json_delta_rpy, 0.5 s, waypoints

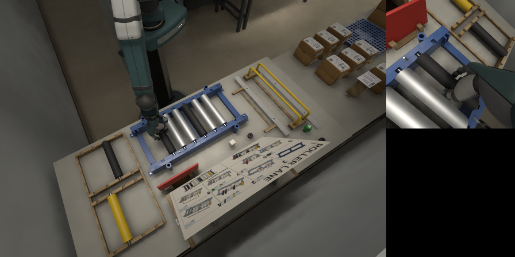R 413 -343 69, 28 49 -82, -25 -79 -56, 12, tips 19 42 123, 21 96 125, 5 43 70. Base. Camera 782 -557 902, -29 33 -90, 79 62 -3

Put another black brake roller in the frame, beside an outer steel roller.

{"arm": {"position": {"x": 0.0, "y": 0.4, "z": 0.2}, "grip": 0.20, "thumb": {"thumb_x": 2.0, "thumb_y": -8.0, "thumb_z": 2.0}, "index": {"index_x": 0.7, "index_y": -2.2, "index_z": 1.0}, "middle": {"middle_x": 0.0, "middle_y": 0.0, "middle_z": -0.1}}}
